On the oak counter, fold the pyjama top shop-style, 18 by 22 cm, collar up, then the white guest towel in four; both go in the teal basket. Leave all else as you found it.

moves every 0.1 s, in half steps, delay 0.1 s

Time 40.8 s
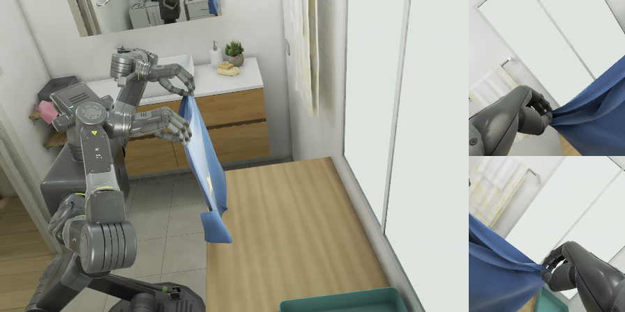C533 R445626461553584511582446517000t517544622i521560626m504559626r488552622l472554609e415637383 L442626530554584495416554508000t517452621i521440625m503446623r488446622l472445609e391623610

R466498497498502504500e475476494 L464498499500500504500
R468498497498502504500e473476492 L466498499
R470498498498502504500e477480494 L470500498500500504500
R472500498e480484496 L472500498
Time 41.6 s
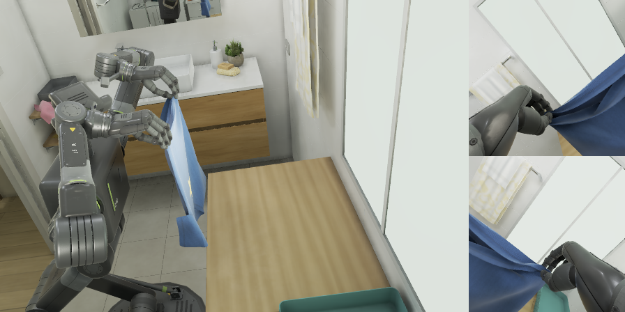C533 R433626460549586510585450516000t517544622i521560626m504559626r488552622l472554609e405628380 L430626529550586495414551508000t517452621i521440625m503446623r488446622l472445609e389621610

R494508500e496500498 L496508500
R498516500e498504496 L498516500
R498526500 L500526500
R500536500 L500536500
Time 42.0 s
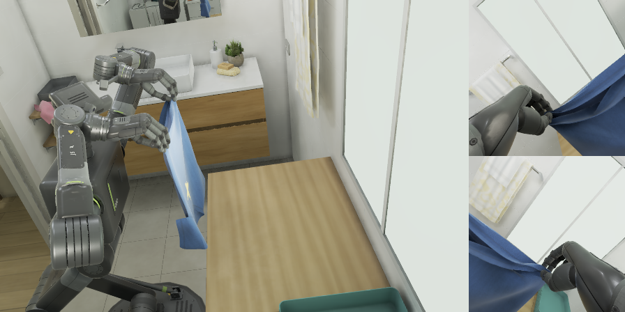C533 R432629460549587510585450516000t517544622i521560626m504559626r488552622l472554609e403628380 L428629529550586495414551508000t517452621i521440625m503446623r488446622l472445609e389621610

R500540500 L500540500
R500538500 L500538500
R502532500 L502534500
R512530501498500502500 L512530501500500502500
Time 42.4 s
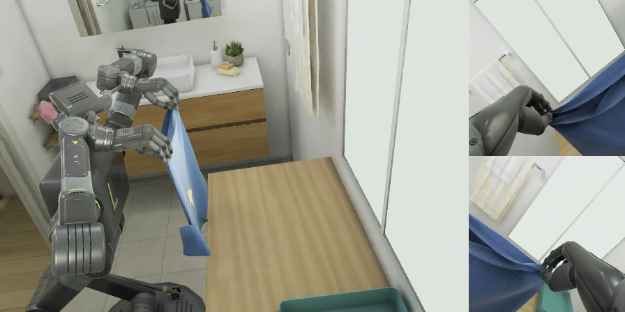C533 R431637460549586510585450516000t517544622i521560626m504559626r488552622l472554609e404631378 L428637529550586495414551508000t517452621i521440625m503446623r488446622l472445609e390623611

R522526502 L522526502
R534524503500500502500 L534524503500500504500
R542522503500500502500 L540522503
R546522502500500504500 L546522502500500502500
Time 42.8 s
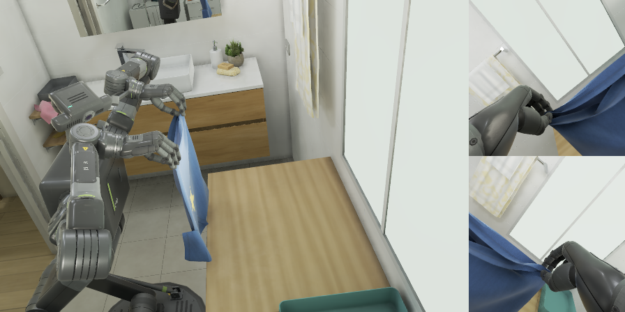C533 R436643460548587509586451516000t517544622i521560626m504559626r488552622l472554609e406635377 L433643530549587495413549508000t517452621i521440625m503446623r488446622l472445609e393626612

R546522502 L546520502500500502500
R544522502498500502500 L544520502500500502500
R542522503498500502500 L542522503500500504500e512516501
R540520503500500502500e508516499 L540522503
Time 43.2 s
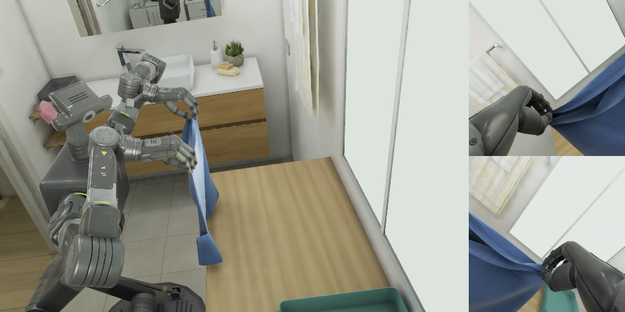C533 R446648461546588509587453517000t517544622i521560626m504559626r488552622l472554609e409640377 L443648530547588495412547508000t517452621i521440625m503446623r488446622l472445609e397631613

R540522503500500504500e506514498 L540520503500500502500
R538520501e510516503 L538520501500500502500t502480489
R538522501498500504500e518524505 L538522503500500504500
R538520503e519522507 L538520503500500504500
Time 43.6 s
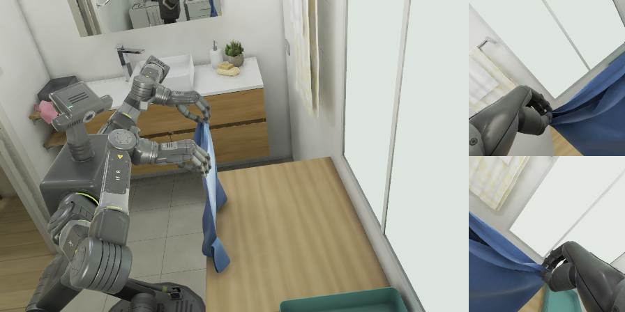C533 R454653461544590508588456517000t517544622i521560626m504559626r488552622l472554609e411643377 L451653530545589496411545508000t517452621i521440625m503446623r488446622l472445609e400634613

R538518503500500504500 L538518503500500504500
R536518503500500504500 L536516501500500504500
R534518501 L536518501500500504500
R534516501498500502500 L534518501
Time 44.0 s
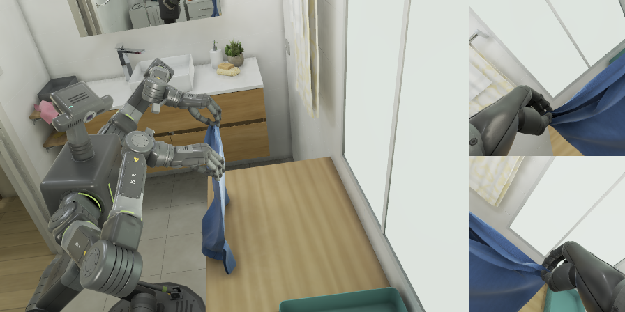C533 R463657461540591508589459517000t517544622i521560626m504559626r488552622l472554609e414647378 L460657531542591496410542509000t517452621i521440625m503446623r488446622l472445609e403637612

R532516501498500504500 L534514501500500502500
R530514504 L532514501500500504500
R530514502500500504500 L530514504500500504500
R528512502 L526512502
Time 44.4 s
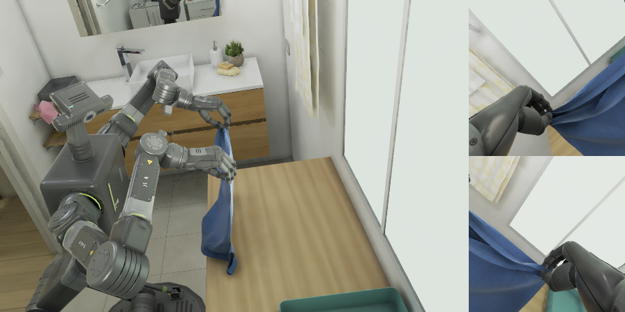C533 R470661462538592507590461517000t517544622i521560626m504559626r488552622l472554609e417650379 L467661531539592496408539509000t517452621i521440625m503446623r488446622l472445609e406639611

R524510502500500502500 L522510502500500502500
R512506501 L514506501
hold
hold
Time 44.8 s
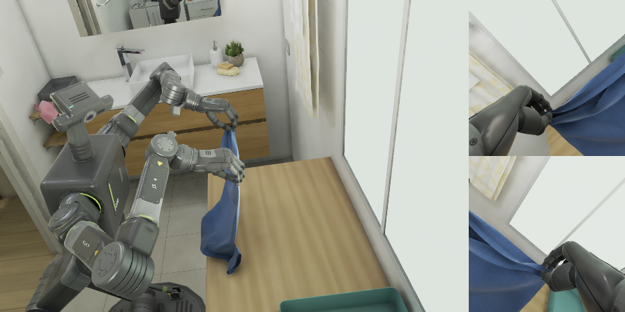C533 R474663462537593507591463517000t517544622i521560626m504559626r488552622l472554609e419652380 L471663531537593497408538509000t517452621i521440625m503446623r488446622l472445609e408641611

hold
R498498500
hold
hold
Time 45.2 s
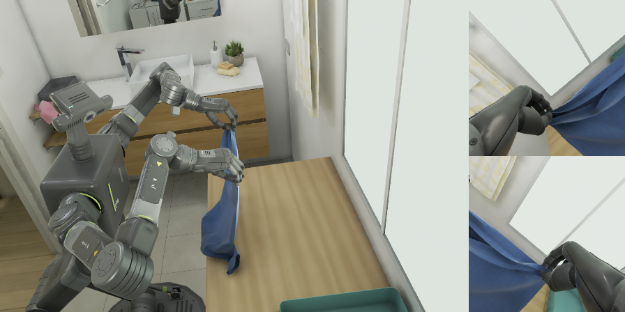C533 R474663462537593507591462517000t517544622i521560626m504559626r488552622l472554609e419652380 L471663531538593497408538509000t517452621i521440625m503446623r488446622l472445609e408641611

hold
hold
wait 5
B507500500
B520500500
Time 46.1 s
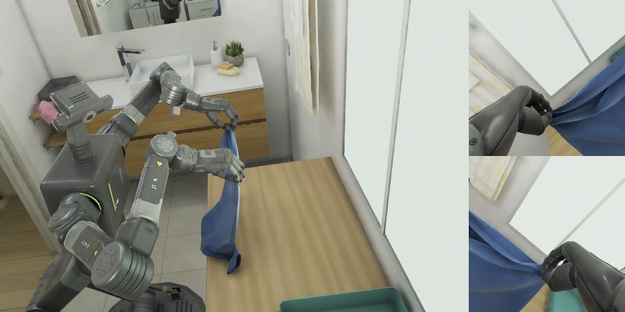C533 R474663462537593507591462517000t517544622i521560626m504559626r488552622l472554609e419652380 L471663531538593497408538509000t517452621i521440625m503446623r488446622l472445609e408641611

B533500500
B538500500
B534500500
B520500500
